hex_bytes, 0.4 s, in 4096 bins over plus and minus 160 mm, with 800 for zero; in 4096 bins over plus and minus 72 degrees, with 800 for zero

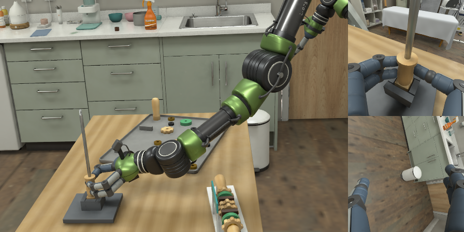R 457 434 1960, -45 54 71, 19 -72 67, 126, tips 0 -75 146, 12 74 147, -12 74 147. L -259 601 1117, -90 28 -33, -34 0 94, 19, tips 0 18 129, 12 -16 130, -12 -19 130. Base. Camera 675, -2 35 94, 100 6 0

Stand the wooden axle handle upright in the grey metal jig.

8008008008008008000008008008008008008008008008007BF8097FC800800800D3F80089683A80078882D800768832800800800
